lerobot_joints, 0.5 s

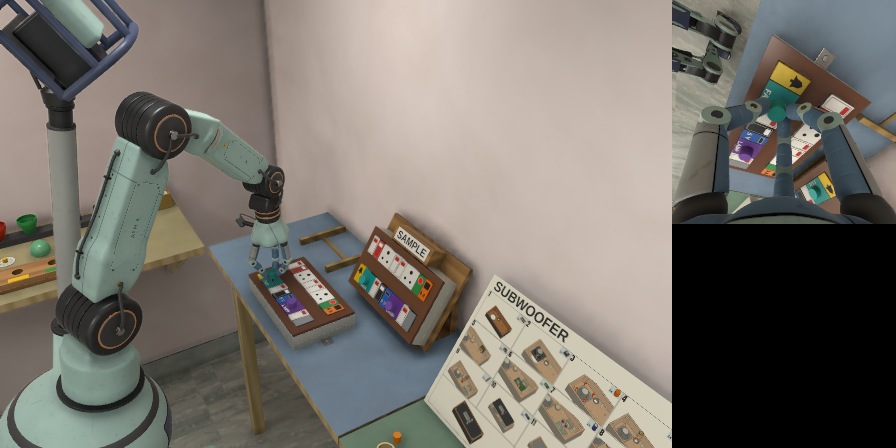R joints -29 12 114 -9 44 28, 360 203 884, 3 0 -100, 99 12 2, 16, tips 0 -26 146, 9 6 147, -9 6 146. Torso joints 177. Base. Camera 60 -991 1735, 31 80 -51, 93 -38 -2
{"j1.pos": -29.3, "j2.pos": 12.2, "j3.pos": 114.0, "j4.pos": -9.0, "j5.pos": 43.5, "j6.pos": 28.4, "grip.pos": 11, "thumb_x.pos": 0.0, "thumb_y.pos": -26.1, "thumb_z.pos": 146.1, "index_x.pos": 8.7, "index_y.pos": 5.6, "index_z.pos": 146.9, "middle_x.pos": -9.3, "middle_y.pos": 5.7, "middle_z.pos": 146.4, "t1.pos": 177.5, "forward.pos": 0.0, "left.pos": 0.0, "turn_left.pos": 0.0}

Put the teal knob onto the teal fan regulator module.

{"j1.pos": -29.1, "j2.pos": 12.9, "j3.pos": 114.4, "j4.pos": -9.2, "j5.pos": 42.3, "j6.pos": 28.6, "grip.pos": 1, "thumb_x.pos": 0.0, "thumb_y.pos": -18.1, "thumb_z.pos": 143.0, "index_x.pos": 6.2, "index_y.pos": 1.0, "index_z.pos": 145.0, "middle_x.pos": -6.7, "middle_y.pos": -0.6, "middle_z.pos": 144.1, "t1.pos": 177.5, "forward.pos": -0.1, "left.pos": 0.1, "turn_left.pos": 0.0}
